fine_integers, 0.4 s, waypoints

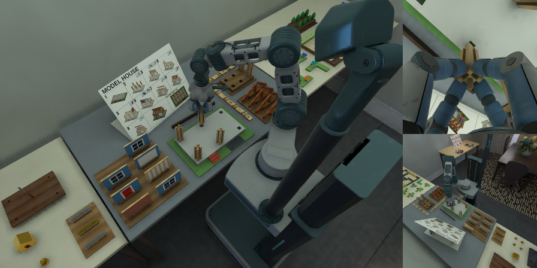R 444 63 960, 0 -1 -100, 0 100 -1, 18, tips 0 -18 156, 18 0 157, 0 18 157, -18 0 157. Base. Camera -113 533 1819, 43 -36 -82, -64 -76 0
44414,6339,96048,-71,-31408,83,1759,0,-1812,15645,1817,0,15685,0,1846,15661,-1832,0,15678,0,0,0

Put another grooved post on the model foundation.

44318,6425,95886,-43,-31397,13,291,0,-1016,15255,449,0,14976,0,496,14960,-473,0,14974,0,2,-2
